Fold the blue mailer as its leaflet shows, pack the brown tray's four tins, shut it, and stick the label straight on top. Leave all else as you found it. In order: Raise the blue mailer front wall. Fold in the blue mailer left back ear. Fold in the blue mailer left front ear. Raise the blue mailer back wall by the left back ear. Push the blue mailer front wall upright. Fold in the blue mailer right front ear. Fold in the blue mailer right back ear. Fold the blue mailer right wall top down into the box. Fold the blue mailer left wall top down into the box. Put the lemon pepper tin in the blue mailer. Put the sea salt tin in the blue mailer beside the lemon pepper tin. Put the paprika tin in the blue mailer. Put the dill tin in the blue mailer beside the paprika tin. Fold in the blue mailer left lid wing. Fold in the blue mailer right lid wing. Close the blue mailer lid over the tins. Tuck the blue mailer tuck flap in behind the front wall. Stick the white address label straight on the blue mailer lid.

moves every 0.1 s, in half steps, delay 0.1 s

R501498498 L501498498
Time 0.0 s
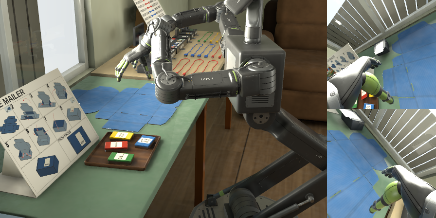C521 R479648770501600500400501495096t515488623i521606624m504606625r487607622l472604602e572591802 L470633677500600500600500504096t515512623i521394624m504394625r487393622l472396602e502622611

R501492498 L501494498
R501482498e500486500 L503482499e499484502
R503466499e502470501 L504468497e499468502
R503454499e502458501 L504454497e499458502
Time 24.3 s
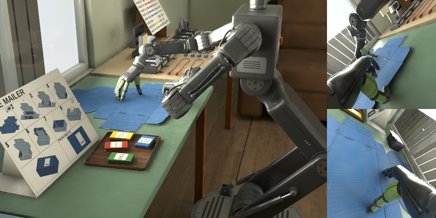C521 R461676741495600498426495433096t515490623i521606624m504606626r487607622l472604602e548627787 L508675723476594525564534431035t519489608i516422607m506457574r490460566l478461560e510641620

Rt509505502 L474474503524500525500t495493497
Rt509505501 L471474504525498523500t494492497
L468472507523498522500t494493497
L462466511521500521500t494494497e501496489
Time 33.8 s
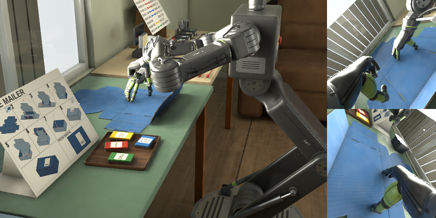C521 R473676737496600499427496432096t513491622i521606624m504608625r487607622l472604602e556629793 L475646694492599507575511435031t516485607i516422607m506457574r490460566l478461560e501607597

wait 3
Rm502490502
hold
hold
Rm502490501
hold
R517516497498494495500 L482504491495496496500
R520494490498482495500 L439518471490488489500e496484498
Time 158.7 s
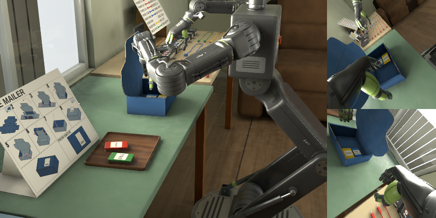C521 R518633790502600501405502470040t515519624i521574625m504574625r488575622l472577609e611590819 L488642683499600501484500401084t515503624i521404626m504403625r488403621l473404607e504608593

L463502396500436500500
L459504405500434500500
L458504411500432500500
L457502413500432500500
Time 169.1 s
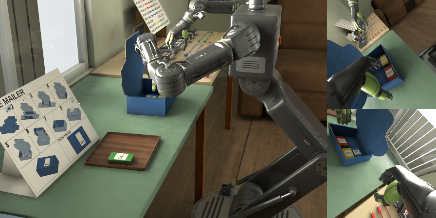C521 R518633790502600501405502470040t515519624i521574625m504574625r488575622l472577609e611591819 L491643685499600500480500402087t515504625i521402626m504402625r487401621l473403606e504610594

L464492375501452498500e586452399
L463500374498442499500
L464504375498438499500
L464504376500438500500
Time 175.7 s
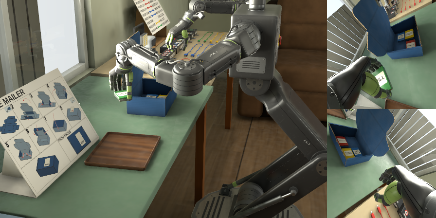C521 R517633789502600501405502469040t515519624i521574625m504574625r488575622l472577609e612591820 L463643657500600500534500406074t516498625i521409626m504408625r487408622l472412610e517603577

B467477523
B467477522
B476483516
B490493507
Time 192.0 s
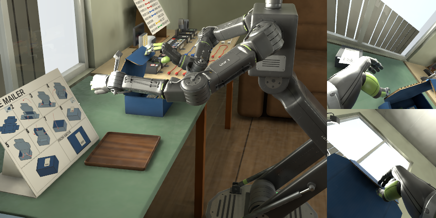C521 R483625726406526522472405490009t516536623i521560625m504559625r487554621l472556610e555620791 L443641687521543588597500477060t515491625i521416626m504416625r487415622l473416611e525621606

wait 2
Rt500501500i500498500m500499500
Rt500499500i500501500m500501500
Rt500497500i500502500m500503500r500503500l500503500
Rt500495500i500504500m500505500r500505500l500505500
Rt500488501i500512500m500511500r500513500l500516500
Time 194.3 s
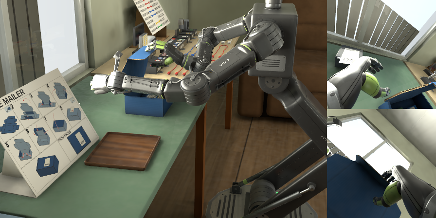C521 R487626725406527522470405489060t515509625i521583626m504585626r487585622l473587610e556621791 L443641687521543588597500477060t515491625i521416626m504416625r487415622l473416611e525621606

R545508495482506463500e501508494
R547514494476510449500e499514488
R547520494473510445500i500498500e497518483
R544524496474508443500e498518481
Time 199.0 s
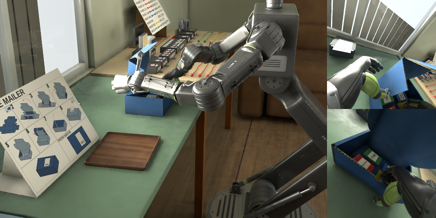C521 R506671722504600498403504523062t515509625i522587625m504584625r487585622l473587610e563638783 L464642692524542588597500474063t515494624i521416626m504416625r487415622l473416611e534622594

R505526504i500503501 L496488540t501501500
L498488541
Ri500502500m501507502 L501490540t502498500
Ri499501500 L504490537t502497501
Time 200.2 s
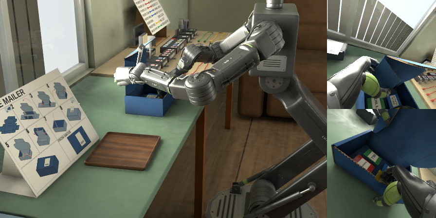C521 R506671722504600498403504523061t515509625i521586626m504584626r487585622l473587610e563638784 L464639704524542588597500474054t515493625i521424626m504424625r487424622l473420611e528619600

Ri498498499 L499502515t500498500i500501500m500499500r500504500l500507499
Ri499497499 L499502511t501492500i500500499m500497500r500501500
Rm501509502
Lt500490499i500504499m500502499r500503500l500505500
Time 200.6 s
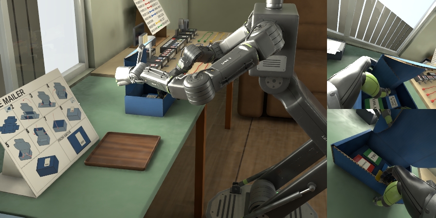C521 R506671722504600498403504523060t515509625i520585625m504584625r487585622l473587610e563638783 L464639707524542588597500474047t515490625i521429625m504427625r487430622l473428609e527619601

Rm501510503 Lt500492499m500504499r500504500
Ri500497501 Lt500493500i500504500m500504500r500505500l500504500
Lt500493500i500505500m500504500r500502499l500504500
Rm500510503 Lt501492499i500506499m500504500r500503499
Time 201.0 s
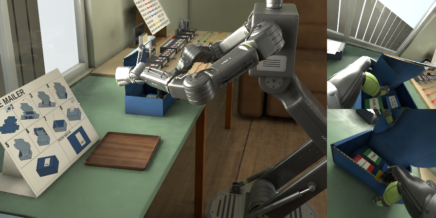C521 R506671722504600499403504523060t515509625i520585625m505584625r487585622l473587610e563638783 L464639707524542588597500474038t515484624i521432625m504431625r487433622l473432610e527619601

Rm500511503 Lt501490499i499507499m500505500l500504500
Lt501489499i499507499m500505500l500502499
Ri501497500 Lt501490499i500507499m500505500r501503499l500502499
Rm500511502 Lt500489498i500509498m500506499r500501500l500502499
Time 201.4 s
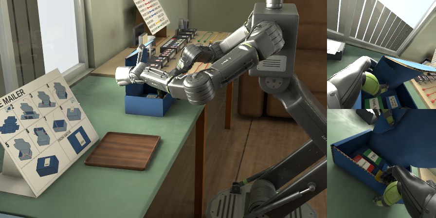C521 R506671722504600498403504523060t515509625i520585625m504584625r487585622l473587610e563638783 L464639707524542588597500474024t516476624i521437625m504436625r487435621l472436609e527619601

Ri501496500 Lt500492499m500506499l500500501
Lt500494499i500508499m500505499l500499500
Rm499512503 Lt500495499m500505499r500501500l500500501
Lt500496499l500501500
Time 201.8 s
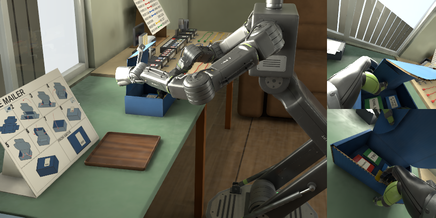C521 R506671722504600498403504523060t515509625i521585625m505584625r487585622l473587610e563638783 L464639707523542588597500474014t516471623i521443624m504441625r487436621l473436609e527619601

Lt500497500i500503500m500503500
Lt500499500l500501500
L499500493t500499500i500501500m500501500
Rm499513503 L493500477t500500499i500500499m500500499
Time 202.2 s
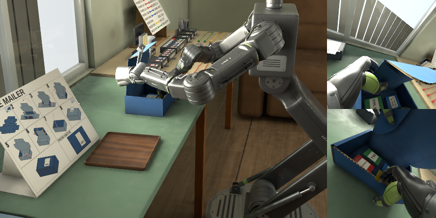C521 R506671722504600498403504523059t515509625i521584625m504584625r487585622l473587610e563638783 L464639706523542588597500474013t515471624i521444625m504442625r487437621l473437609e527619601

L489500462t500501499i500498499m500498499r500498500l500497500
L488500455t500503499i500497499m500496499r500496500l500495500
R507506503499500488500 L488500455t500507500i500489500m500489500r500492500l500490500
R506456501500502487500i500498501m499513502 L488500456t500521501i500474500m500478500r500485501l499482500
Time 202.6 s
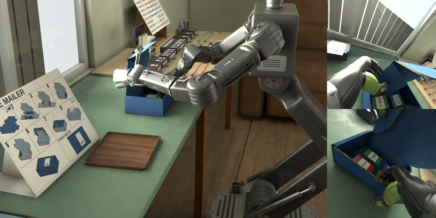C521 R506671722504600499403505523059t515509625i521583625m504585625r487585622l473587610e563638783 L462639698523542588597500474021t515475623i522440625m504438625r487434621l473433610e529620598

R501408507498502490500i500501500 L490496447497500501500t500521501i499474500m500481500r500486501l500484500
R504380524491494496500i500502500m500495499e476454522 L497486417496502503500t500513500i499485500m500487500r500488500e526484459
R514392553482482500500i500502500m501490499e514458564 L520480406487506505500t501500500i500497500l501495499
R521424592469468505500i500502500m501490498 L560480429467514513500t500496500
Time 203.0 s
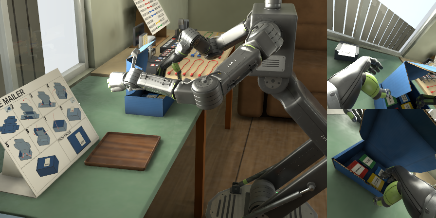C521 R507652725509599495402510520063t515509625i521583626m503592627r487585622l473587610e559632784 L460639683524545586596500474064t515494624i521414625m504417625r487417622l472416610e534619592

R525452620461456508500 L591484463453522520500
R520466636456454508500 L604490485448526522500
R504470632451458505500m500499500 L603496502446522521500
R477478627448468497500 L593504522445516518500
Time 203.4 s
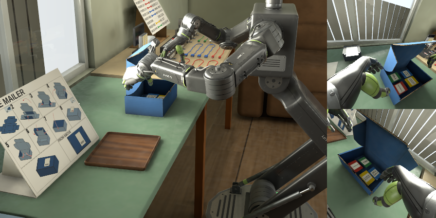C521 R511642749510595470401507487060t515509625i521584626m504585625r487585622l473587610e581627809 L479637674527574562591502459060t515491624i521415625m504416625r487416622l473413609e541607580

R454486620447478495500 L581510548444508515500
R431494602445496494500 L565514582447496513500
R413502585446518497500 L550518610450484512500
R401510564454538498500 L545520623453480511500
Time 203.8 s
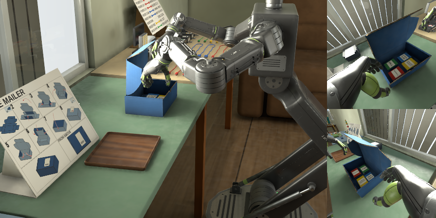C521 R499638771517575437403501475060t515509625i521584626m504584625r487585622l473587610e587625812 L495641685519594528591495458060t515491624i521415625m504416625r487416622l473413609e534604585

R399516545461550499500 L544526621456480512500e402504684
R399516530463556498500 L538554593464484510500
R401518513465554499500 L527584564474490508500
R414520466474540499500 L515610529488494503500
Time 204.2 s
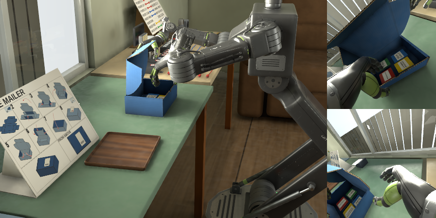C521 R476641780491552415401500510060t515509625i521585626m504584625r487585622l473587610e579630805 L502651707509600501596491473060t515491624i521415625m504416625r487416622l473413609e515607619

R432522428485524499500 L506608505
R463512438496512500500 L503568495
hold
L503500499
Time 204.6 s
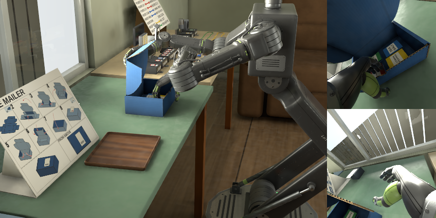C521 R464644770478543412403502525060t515509625i521585626m504584625r487585622l473587610e573635797 L503668709509600498596491475060t515490624i521415625m504416625r487416622l473413609e516617626

hold
R501500498
hold
L498498495
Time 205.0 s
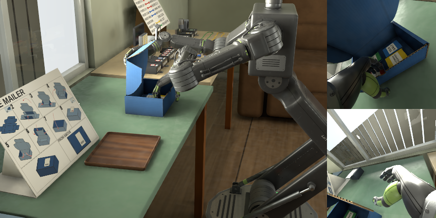C521 R464644771478543413403502526060t515509625i521585626m504584625r487585622l473587610e573635797 L504668709509600498596491475060t515490624i521415625m504416625r487416622l473413609e516617626

L498498495
L500498496
hold
hold
hold
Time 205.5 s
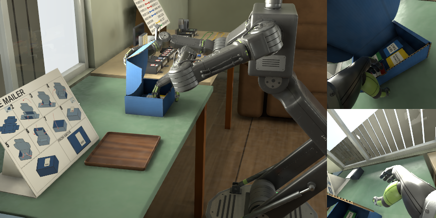C521 R464644770478543413403502526060t515509625i521585626m504584625r487585622l473587610e573635797 L503668708509600498596491475060t515490624i521415625m504416625r487416622l473413609e516617625

L501506498
L503518499
L504526502
L504528502
L507530499m500498501
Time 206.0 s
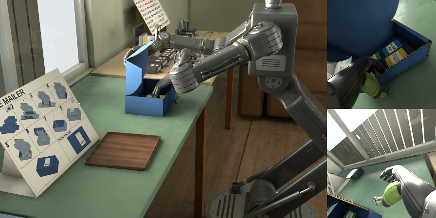C521 R464644770478543413403502526060t515509625i521585626m504584625r487585622l473587610e573635797 L503670709507600499597492475058t515490624i521417625m504417625r487416622l473413609e517619626

hold
L508526497i501496501m500496501
Li501496502m500496502
Li501495502m501495502
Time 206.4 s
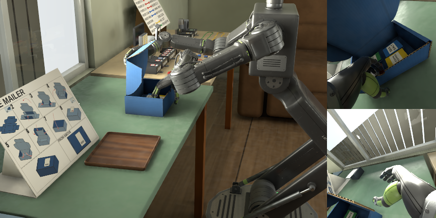C521 R464644770478543413403502526060t515509625i521585626m504584625r487585622l473587610e572635797 L503671709505600500597495475057t515491624i520418624m504418624r487416622l473413609e517619626

L508526497495502491500
Li502494501m501495502
L506528496i502493500m500495501
Lm500494501
R506494496500502500500 Li503492500
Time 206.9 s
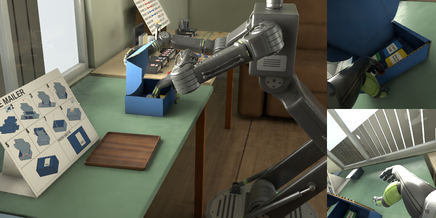C521 R464644770478543413403502526060t515509625i521585626m504584625r487585622l473587610e572635797 L503671709505600500597495475058t515491624i520418625m504417625r487416622l473413609e517619626

R520488492499504502500 L506526496i503492501m500494502
R528488489498504504500
R532492489 Li504492501
R533496487499500502500 Li503492500
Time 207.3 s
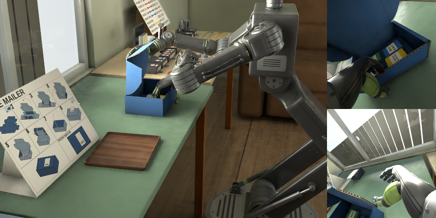C521 R468642769475543413404501528060t515510625i521585626m504584625r487585622l473587610e577637799 L503670709505600499597495475059t515491624i520417626m504416625r487416622l473413609e517619626

R532502484 Li503492500
R530504483 Lm500494502
R531506481t501497500
R529508476
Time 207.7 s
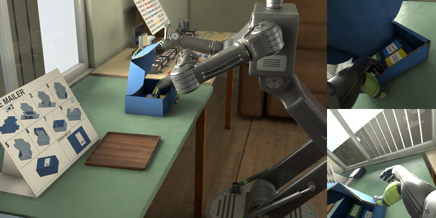C521 R475642766475542413404500528057t514513624i521585626m504584625r487585622l473587610e584639801 L503670709505600499597495475060t515491624i522416626m504416625r487416622l473413609e517619626

R526510473t501494500e527504508
R519508469t501492500 Li501494500m500493502
R512504466
R502500463t501491500
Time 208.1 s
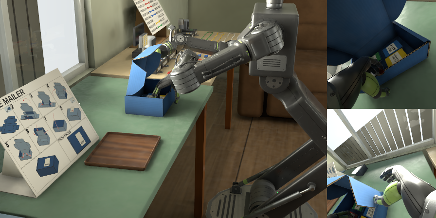C521 R480644761474542413404500528056t515513624i521585626m504584625r487585622l473587610e590640803 L503670709505600499597495475060t515491624i522414626m504416625r487416622l473413609e517619626

R491494463t501492499 Li500495500
R481490465 Li500496500
R478488467 Lm501493502
R478490467t501498500 Li500497500
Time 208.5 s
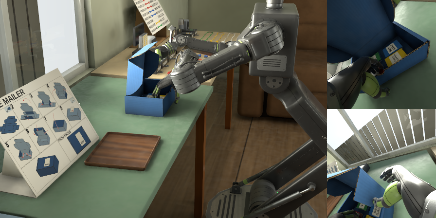C521 R480643754475542413404500528064t515506624i521585626m504584625r487585622l473587610e588641801 L503670709504600499597495475061t515491624i522414626m503416625r487416622l473413609e517619626

R478488467t501500501
R480488468t502502501
R485488466t502503501 Li499498500
R491492473t502504500 Lm502492502
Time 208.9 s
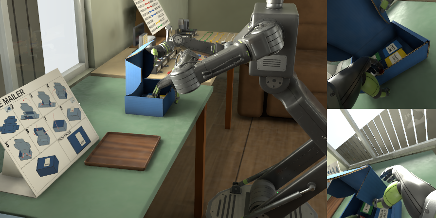C521 R476640747475542413404500527065t514504624i521585626m504584625r487585622l473587610e583641798 L503671709504600499597495475061t515491624i522414626m503416625r487416622l473413609e517619626

Rt502504500
Rt502504500 Li499499500
Rt502503500
hold
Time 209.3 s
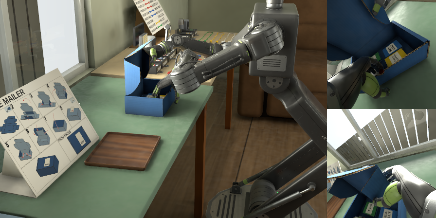C521 R475639744475542413404500527062t515508624i521585626m504584625r487585622l473587610e581641797 L503671709505600499597495475061t515491624i522414626m504416625r487416622l473413609e517619626

R496500498 Li499500499
Rt501501500i500494500m500493500r500493500l500494500
R494502493t500501500i500489500m500488500r500488500l500489500 Li499501500
R493502488i500488500m500488500r500488500
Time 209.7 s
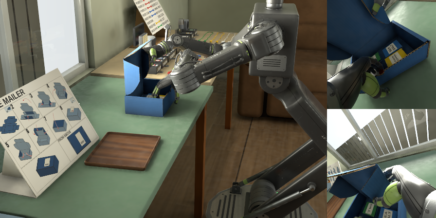C521 R475639744475542413404500528059t515509624i521583626m504583625r487583622l473585610e581641797 L503671709505600499597495475061t515491624i521414625m504416624r487416622l473413609e517619626

R492502485i500488500m500488500r500488500l500491499
R491502487t500503501i500499500m500501500r500496500l500495500 Li499501501
Rt501509500i500500499m500502499r500499500
Li499502501
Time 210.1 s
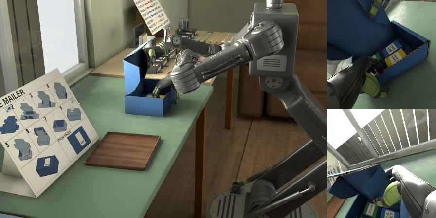C521 R473640742475542413404500528045t515509624i521570626m504569626r487569622l473572609e579642795 L503671709505600499597495475060t515491624i521414625m504416625r487416622l473413609e517619626

Rt501510499i500497499m500498499r500497500l500497500 Lm500492503
Ri500496500m500497500r500496500l500496500
Rt500506499m500496500r500496500l500496500 Li500503500
Rt500507499i500496499m500497500r500498499l500497500
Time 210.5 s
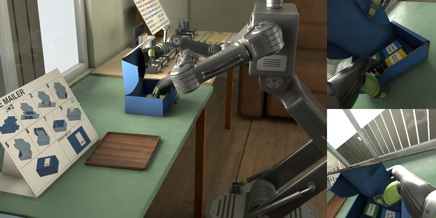C521 R473640742475542413404500528038t516517624i521570625m504571624r487568622l473569610e579642795 L503670709504600499597496475060t515491624i520415626m504416625r487416622l473413609e517619626

Rt500508499i500495499m500497500r500497499l500497500
Rt500509499i499494499m500497500 Lm500491503
Rt501508499m500497500l500498500
Rt501509499i500494499m500496500r501498499l500497500
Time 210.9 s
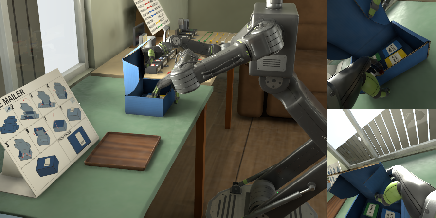C521 R473640742475542413404500528029t515522623i521566625m504567625r487566621l473566610e579642795 L503671709504600499597495474060t515491624i521415625m504416625r487416622l473413609e517619626

Rt501509499i500493499m500496500r501497499 Li500503500
Rt501510498i500492498m500495499r500499500l500497500 Lm500490503
Rt501510498i499491498m500495499l500497500
Rt501510498i500491498m500494499l500496500 Li501503500
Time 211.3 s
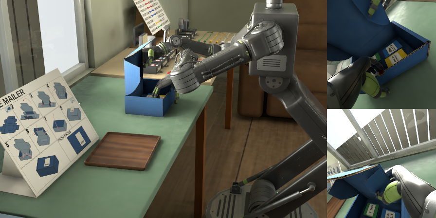C521 R473640742475542413404500528018t516529623i521561624m504563625r488563621l473563610e579642795 L503671709504600499597495475060t515491624i521415625m504416625r487416622l473413609e517619626

Rm500495499r500499500
Rt500507499i500493499m500495499l500496499
Rt499499500i500498500m500498500l500496499 Lm499489502
Rt499498501i500499501 Li500501500
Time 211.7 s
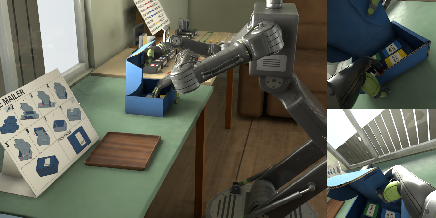C521 R473640742475542413404500528007t516535622i521556624m504558624r488563621l473559609e579642795 L503671709504600499597495475059t515491624i521417625m505416625r487416622l473413609e517619626

Rl500501500 Lt500496500i500505500m499497502r500504500l500504500
R505500513t500501500l500501500 Lt500487500i500513500m500510501r500512500l500513500
R510500531i500500499m500501500r500501500 Li500512500m500511500r500512500l499513500
R512500544t501500499i500502499m500503500r500503500l500503500 Lt500490500i500512500m500512500r500507500l500505500
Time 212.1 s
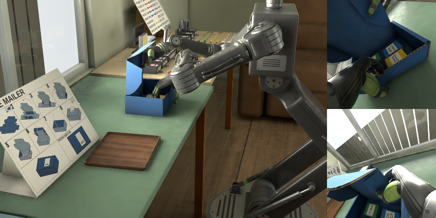C521 R473640743475542413404500528011t516531624i521556625m504557624r488563621l473559609e580642796 L502671710504600499597496475053t515486624i521419625m504418625r487420622l473419609e517619626

R514498544t501498499i500505499m500505499r500505500l500505500 Lt501500500i500502500m499500500l500501500
R514498544t500486500i500518500m500517500r500512500l500517500 Lt500495499i500507499m500499500r500502500l500501500
R514498544t499470500i500529500m500525501r500518501l498526501 L515524492t501488498i500511499m500501500r500503500l500503500
R516492565t499462500i500537501m500530502r500528502l498532496 L517500497498502499500t501484496i500514498m500504499
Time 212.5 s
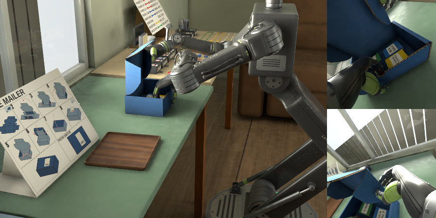C521 R476640752475542413404500528023t516527623i521564624m504565624r488569621l473566609e584640800 L502671710505600500597495475040t515478624i521421625m504425625r487428622l473426609e517619626

R513480590500498500500i500531499m500530500r500530500l500522495 L523468502500504509500t501488497i499514499
R475472585503492499500t500485499m500522500r500521499l502513495 L526436510503504521500t500492498i499509499m500505499
R428468559507486499500m500512499r500511498l501509495 L533424515505502527500t500495499i500505500m500504500e487478527
R401468517508482497500 L543440521507504528500t499514504i500496502m500501502e489486537
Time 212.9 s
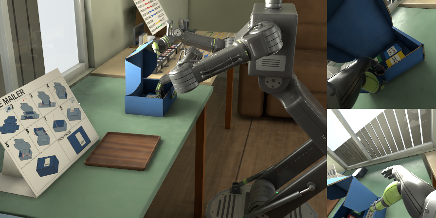C521 R476637769477543413403500526096t515489623i521604624m504602626r487603622l472599605e584636804 L505664711497600501596503473015t516462621i521435624m504430624r487430622l473428609e516618627

R399470483510482498500 L554458526509506528500e495500548
R425474438512488499500 L566480534509510527500t499513503i500495501m500499501e501514558
R459480401512494499500 L570500540508514521500e506522558
R478484383512496499500 L564520537508518521500e510524549
